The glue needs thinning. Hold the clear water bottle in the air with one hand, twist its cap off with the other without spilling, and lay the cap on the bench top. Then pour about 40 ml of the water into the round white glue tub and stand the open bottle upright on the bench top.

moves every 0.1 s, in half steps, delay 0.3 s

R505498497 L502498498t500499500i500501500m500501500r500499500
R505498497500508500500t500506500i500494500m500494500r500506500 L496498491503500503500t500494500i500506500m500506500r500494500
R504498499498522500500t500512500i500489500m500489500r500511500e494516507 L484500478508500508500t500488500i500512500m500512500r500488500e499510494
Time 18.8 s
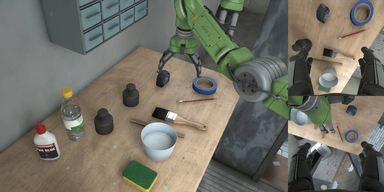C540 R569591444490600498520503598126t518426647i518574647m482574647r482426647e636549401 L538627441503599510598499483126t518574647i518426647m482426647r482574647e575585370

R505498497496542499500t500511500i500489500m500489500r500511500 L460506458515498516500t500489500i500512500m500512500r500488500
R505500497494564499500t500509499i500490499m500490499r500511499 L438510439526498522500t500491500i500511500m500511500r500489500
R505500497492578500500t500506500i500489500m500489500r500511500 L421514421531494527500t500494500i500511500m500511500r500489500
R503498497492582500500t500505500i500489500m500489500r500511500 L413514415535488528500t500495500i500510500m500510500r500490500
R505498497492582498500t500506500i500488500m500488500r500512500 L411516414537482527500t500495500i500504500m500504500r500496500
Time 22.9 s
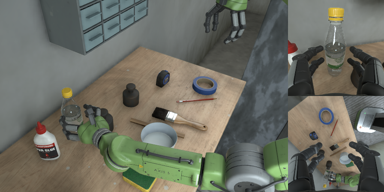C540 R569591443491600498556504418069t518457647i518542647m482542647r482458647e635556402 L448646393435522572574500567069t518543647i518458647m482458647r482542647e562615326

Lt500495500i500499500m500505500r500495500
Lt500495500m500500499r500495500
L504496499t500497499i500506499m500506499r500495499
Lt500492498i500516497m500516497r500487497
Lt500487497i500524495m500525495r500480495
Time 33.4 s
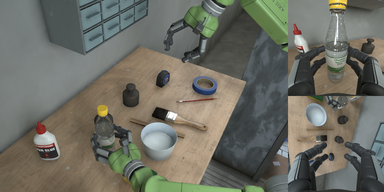C540 R530592414457589513416455530045t518469646i518531647m482531647r482469647e621573383 L475650376442511581581500558052t519534646i518467647m482467646r482535646e587628314

hold
L502490500
L506478501502500502500
L513460505503502507500
L522448511502502511500
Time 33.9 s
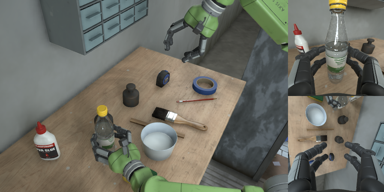C540 R530592414457589513416455530045t518469646i518531647m482531647r482469647e621573383 L475650376442511581581500558051t519534646i518467646m482468646r482535646e587628314

L537438525503504513500
L553436537504506517500
L565438547505508522500
L572446555507510524500
L574454564506510526500
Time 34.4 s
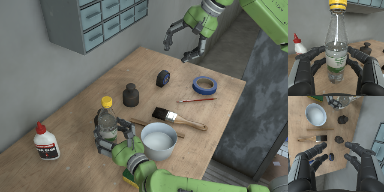C540 R529592414457589513416455530045t518469646i518531647m482531647r482469647e621573383 L479641379443507582582504557051t519534646i518467646m482468646r482534646e591629314

L573464568506510526500
L570476573506510526500
L565484576507510524500
L558494570505510522500
L550496560504508519500
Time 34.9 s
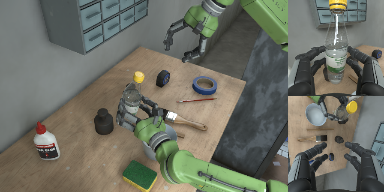C540 R530592414457589513416455530045t518469646i518531647m482531647r482469647e621572383 L497629394449492586584519551051t519534646i518467646m482468646r482534646e601631314

L535496543503506515500
L525496526502504509500
L512494511
L505496503502502502500
hold
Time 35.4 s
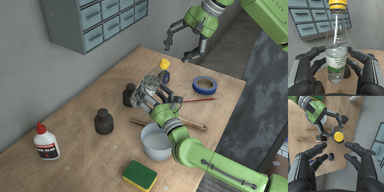C540 R530592414457589513416455530045t518469646i518531647m482531647r482469647e621573383 L510627411458480588582532547051t519534646i518467646m482468646r482534646e603632316

hold
R500506502
R495514505
R488526506498500500500
R486534507t500502500i500497500m500497500r500503500
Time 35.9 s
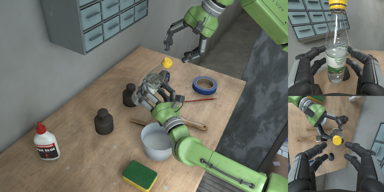C540 R530592414457589513416455530045t518469646i518531647m482531647r482469647e621573383 L511627413459478589583533546051t519534646i518467646m482468646r482534646e602632316

R488530506t500508500i500491500m500491500r500509500
R493520503t500511500i500488500m500488500r500512500
R498506500t500511500i500488500m500488500r500512500
Rt500501500i500496499m500496499r500504499
Rt500510496i500481492m500484493r500516493
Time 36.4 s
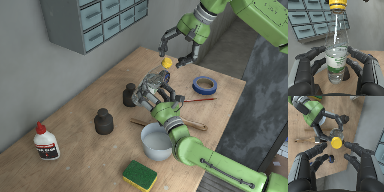C540 R526599416458590512416456530040t518472646i518528647m482528647r482472647e621571384 L511627413459479589583533546051t519534646i518467646m482468646r482534646e602632316

R507500497t500523488i500465481m500469482r500531482 L504494499
Rt500532483i500457473m500462475r500538475
Rm500474482r500526482
Rt500533483i500455472m500472482r500528482
hold
